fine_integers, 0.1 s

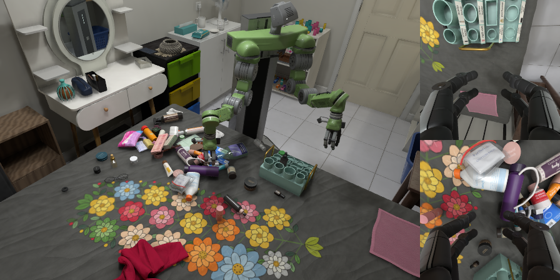R 391 -564 195, 0 0 -100, -94 33 0, 47, tips 19 -32 146, 18 31 146, -18 32 147, -18 -32 146. L 601 57 260, 28 -8 -96, -42 88 -20, 44, tips 18 30 146, 18 -30 147, -18 -30 147, -18 30 147. Base. Camera 1356 -1027 1163, -71 34 -62, 41 91 3
39083,-56418,19452,-18187,25595,-5,4704,1855,-3175,14640,1842,3129,14645,-1842,3157,14666,-1842,-3220,14637,60070,5662,26006,-6684,27959,-2102,4357,1843,2991,14649,1842,-2966,14657,-1842,-2966,14657,-1842,2964,14656,0,0,0

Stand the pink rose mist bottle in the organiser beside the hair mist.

39092,-56434,19433,-18185,25595,-4,4701,1855,-3196,14634,1842,3110,14638,-1842,3166,14662,-1842,-3248,14631,60069,5646,26006,-6684,27954,-2113,4439,1843,2990,14651,1842,-3002,14664,-1842,-3002,14664,-1842,3000,14663,-453,149,-220
